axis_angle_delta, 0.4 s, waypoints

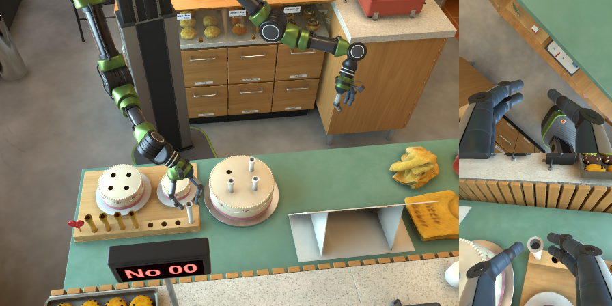R 751 -98 955, 72 -3 -69, -3 -100 1, 38, tips 0 -28 145, 12 27 147, -12 27 147. L 512 668 928, 14 11 -98, 40 -91 -4, 38, tips 0 28 146, 12 -27 147, -12 -27 147. Base. Camera 1521 -235 2169, -59 22 -78, 36 93 -1

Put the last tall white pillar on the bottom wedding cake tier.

right position: 0.0 0.0 -0.4; gripper: 3.1; thumb: 0.0 0.5 0.0; index: 0.0 -0.5 0.0; middle: 0.0 -0.6 0.0
left position: 0.0 0.1 0.0; rotation: 0.63 -0.77 0.01 0.1; gripper: 3.9; thumb: 0.0 0.0 0.0; index: 0.0 -0.1 0.0; middle: 0.0 -0.1 0.0
base: 0.0 0.0 0.0
